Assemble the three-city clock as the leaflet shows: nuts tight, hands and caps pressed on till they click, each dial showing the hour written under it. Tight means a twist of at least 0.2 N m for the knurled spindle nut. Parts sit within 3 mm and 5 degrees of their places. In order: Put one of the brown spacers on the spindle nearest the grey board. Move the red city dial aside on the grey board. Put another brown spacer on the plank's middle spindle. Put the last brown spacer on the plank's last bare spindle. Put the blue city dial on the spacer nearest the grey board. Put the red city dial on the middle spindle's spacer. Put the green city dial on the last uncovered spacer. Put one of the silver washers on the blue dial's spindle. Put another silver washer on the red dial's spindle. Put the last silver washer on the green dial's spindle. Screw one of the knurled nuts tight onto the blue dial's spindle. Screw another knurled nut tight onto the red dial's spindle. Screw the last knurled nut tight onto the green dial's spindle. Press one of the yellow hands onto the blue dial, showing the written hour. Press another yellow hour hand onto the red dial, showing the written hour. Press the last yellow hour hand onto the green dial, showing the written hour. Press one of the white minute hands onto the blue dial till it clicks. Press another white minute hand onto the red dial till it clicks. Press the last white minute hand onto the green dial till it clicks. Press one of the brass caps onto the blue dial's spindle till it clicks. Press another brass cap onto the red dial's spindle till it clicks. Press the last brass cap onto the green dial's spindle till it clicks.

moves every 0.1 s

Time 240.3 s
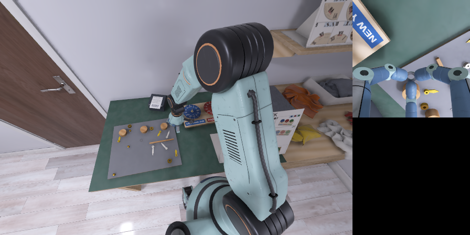C556 R502665345499600500421499439014t500485632i513507632m487507632e524530302 E493556

R547493524500513499500
R546493527500513499500
R544494529500512499500
R544494530500512499500
R544494530500512499500
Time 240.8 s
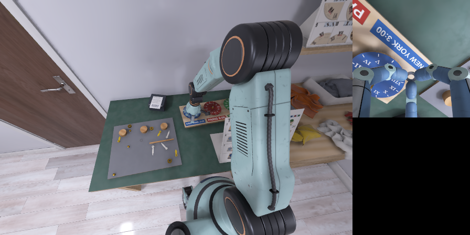C556 R527662360500600499408499460014t500485632i513507632m487507632e537530307 E493556

R544494530500512500500
R544494530500511500500
R544494531501511499500
R543494530501510499500
R544494531500510499500
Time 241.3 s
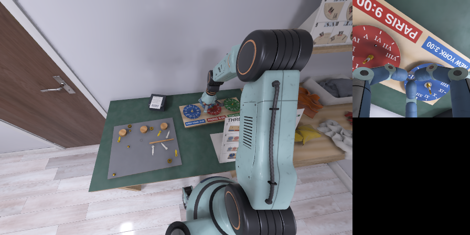C556 R552658377500600499402499480014t500485632i513507632m487507632e550535313 E493556

R542495529500509499500
R538497526501508500500
R531500521501508500500
R519505513500507499500
R507509505500506499500
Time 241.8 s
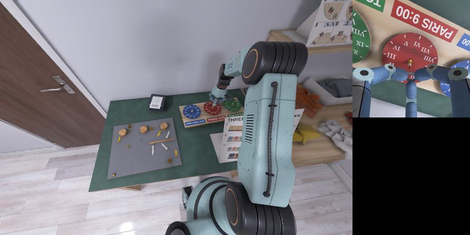C556 R568659388500600499400500495014t500485632i513507632m487507632e559543319 E493556

R501507501
hold
R500500500
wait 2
R499504501
R499510502
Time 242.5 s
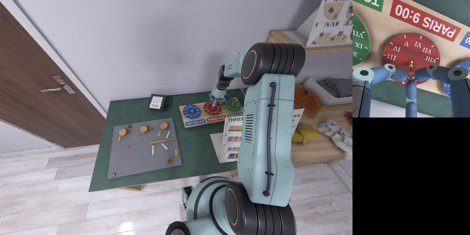C556 R568660388500600499400500496014t500485632i513507632m487507632e559545320 E493556

R500517502
R500520501
R500518500501500500500
R500512500
R500506500
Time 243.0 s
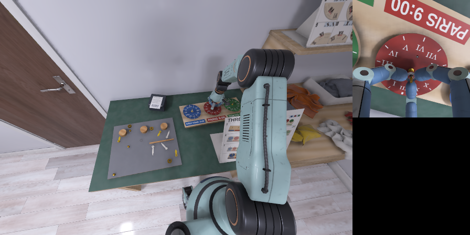C556 R568669388500600500400500496014t500485632i513507632m487507632e559549323 E493556

hold
hold
hold
R500502500
R500505500
R500506500
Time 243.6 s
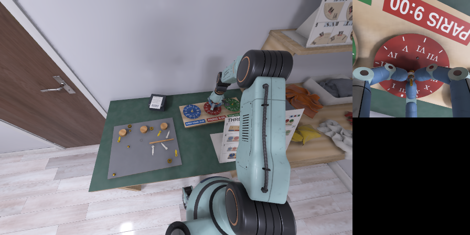C556 R568671388500600500400500496014t500485632i513507632m487507632e559550323 E493556

R500505500
R500505500
R500505500
R500504500
hold
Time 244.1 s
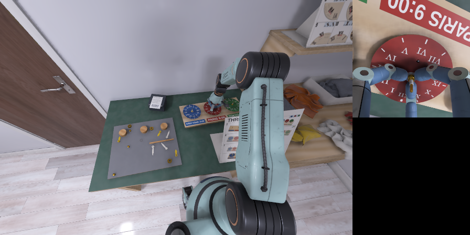C556 R568673388500600500400500496014t500485632i513507632m487507632e559552324 E493556

hold
Rt500501500i498499499m502499499
Rt500501500i500500501m501500500
Rt500498500i502501500m498501500
Rt500495500i504502500m496502500
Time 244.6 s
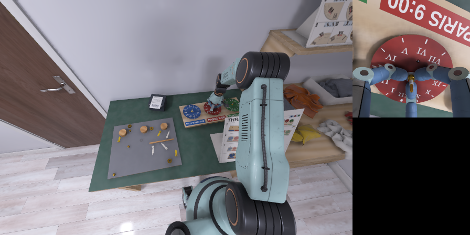C556 R568673388500600500400500496015t500484632i514507632m487507632e559552324 E493556

hold
R500500500
hold
Ri501501500
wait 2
R500497500
R500492500m499501500
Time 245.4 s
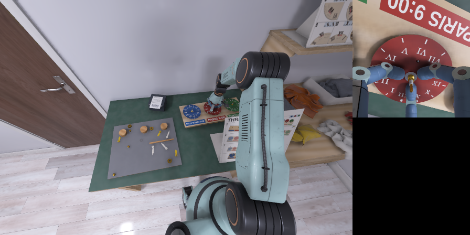C556 R568673388500600500400500496023t500480632i517509632m484509632e559551324 E493556

R497484498
R492476493500498500500
R482477485500496500500i500500501m499500501
R468486475500495500500
R460495469499495500500
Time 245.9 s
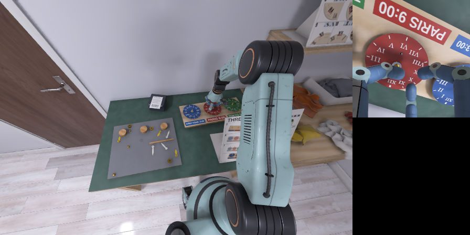C556 R559663382500600501400500491024t500480632i517510633m483510633e554541318 E493556

R458500467499494500500
R457502467499493500500i500501500
R458502467500493500500
R458502466500492501500
R458502466499492501500
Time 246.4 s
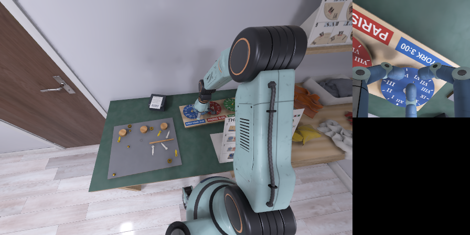C556 R536664364500600501402500478025t500480632i517510633m482510633e543532310 E493556

R458502467499492500500
R458502468499491500500
R457503469499491501500
R455503472500491501500
R452502477500491501500
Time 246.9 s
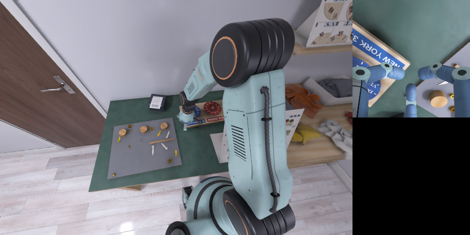C556 R512665346500600501407500463025t500480632i517510633m482510633e530529303 E493556

R450502481499491500500
R449503484499491500500
R448503486500491501500
R448502487500491501500
R448502487499491501500
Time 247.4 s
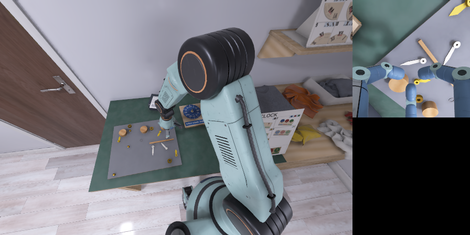C556 R484666337501600500415501447025t500480632i517510633m482510633e515532299 E493556

R448502487499491501500
R448502487500492501500
R448502487500492501500
R448503487500493501500
R451504488500494501500
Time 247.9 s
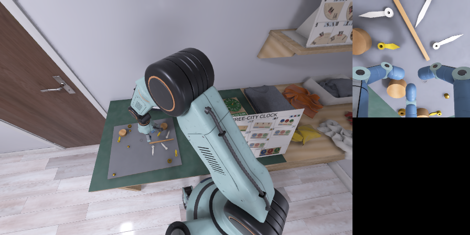C556 R455668330500600500424500435025t500480632i517510633m482510633e499539295 E493556

R458505490500494500500
R471507493500494500500
R486510497500495501500
R496509499500496501500
hold
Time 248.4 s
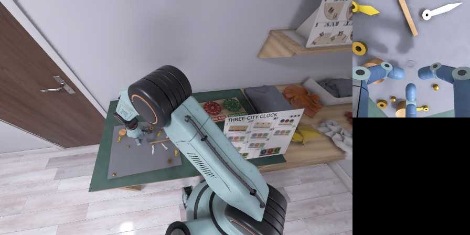C556 R442672327501600500431500428025t500480632i517510633m482510633e491546293 E493556

hold
hold
R500505501t500501501i500499500m501500500
R500511501
R500517501t500501500
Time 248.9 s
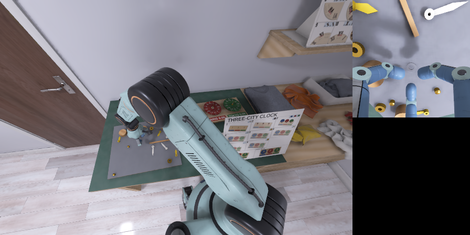C556 R442675327500600500431500427023t500480633i517510633m483510633e491547294 E493556

R500521501500500501500
R500519500
R500514500
R500507500
hold
hold
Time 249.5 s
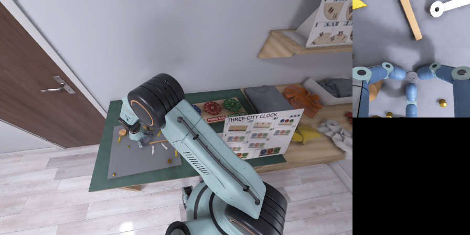C556 R442682327499600500431500427022t500481632i517509632m484510632e488552296 E493556

Rt500504500i496498500m504498500
hold
R500503500i496498500m504498500
R500503500t500503501i496498501m504498501
Rt500503501m503498501
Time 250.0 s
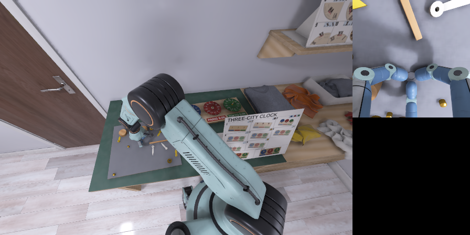C556 R441682327499600500431500427014t500485632i513507633m487508633e488552296 E493556

Rt500499500i499500499m501499499
Rt500501498i497499497m503498497
hold
Rt500501499
hold
hold
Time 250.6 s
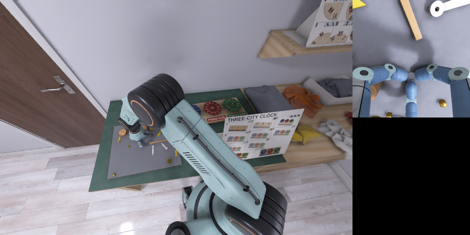C556 R441682327499600500431500427014t500485631i513507631m487507632e488552296 E493556

R500494500
R502488501
R511483504500502500500
R522481509500504500500
R535484515500506500500
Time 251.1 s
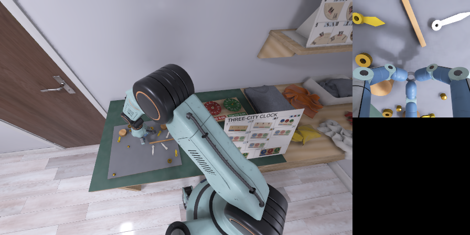C556 R448674330499600500429499430014t500485631i513507631m487507632e493546296 E493556

R545489518499507500500
R549493520499508499500
R549494520500509499500
R548495520500510499500m503499498
R548495520500510499500i498499499
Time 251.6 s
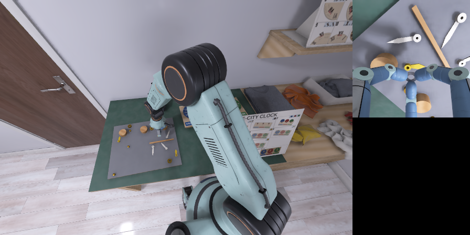C556 R475671341499600500418499443014t500485631i513507631m487507632e508538301 E493556

R549495520500511499500
R549494520500512500500
R549495520500512500500
R549495521500512499500
R548494521500512499500
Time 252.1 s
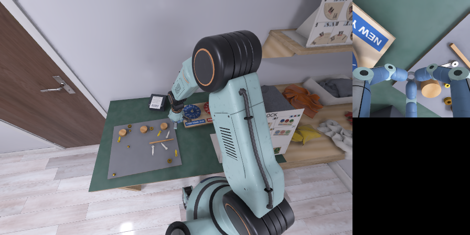C556 R502668352499600499407499463014t500485631i513507632m487507632e523534306 E493556

R549494521500513499500
R549495520500513499500
R549495520500513499500
R549494521500514499500
R549494520500514499500
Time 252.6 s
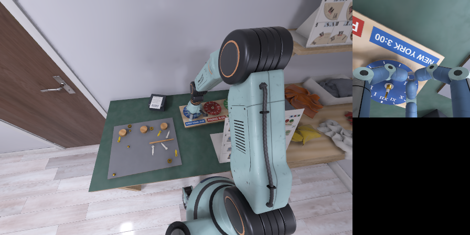C556 R529664364499600499401499488014t500485631i513507632m487507632e538534310 E493556

R549495520501513499500
R549495521501513499500
R548495521500513500500
R549495521500513500500
R549495520500513499500
